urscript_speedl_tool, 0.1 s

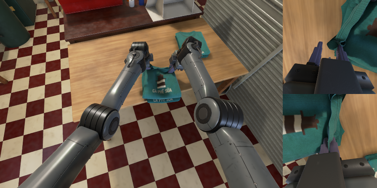R 172 631 498, -25 96 12, -8 -15 99, 7. L 36 628 541, 21 90 39, 7 38 -92, 41. Base. Head 5 62. Camera 1472, 0 88 47, 100 0 0

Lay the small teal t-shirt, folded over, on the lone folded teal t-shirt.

speedl(in_tool([0.000, 0.000, 0.000, 0.00, 0.00, 0.00]), a=5) # right
rq_move(238) # right
speedl(in_tool([0.010, -0.027, 0.015, 0.18, 0.01, 0.05]), a=5) # left
rq_move(135) # left
set_base([0.000, 0.000, 0.00])
set_head([0.00, 0.00])
